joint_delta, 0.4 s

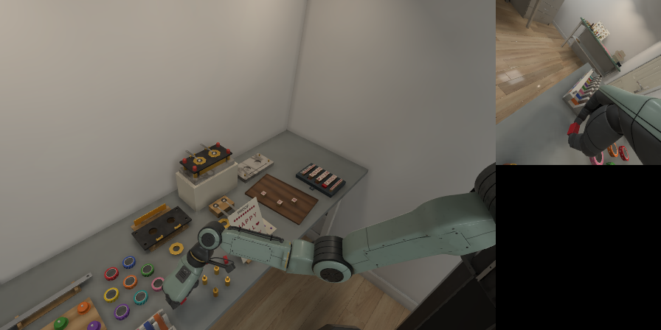R joints 11 35 57 31 -68 -77, 767 -34 49, 17 -12 -98, 57 82 0, 8, tips 19 36 148, 21 74 150, 8 52 83, -14 49 74. Torso joints 754. Base. Camera 572 367 931, 1 -79 -62, -100 -6 5

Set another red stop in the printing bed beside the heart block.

R549508637489372567492t501512497i502487496m500500495r500501496 B500500500
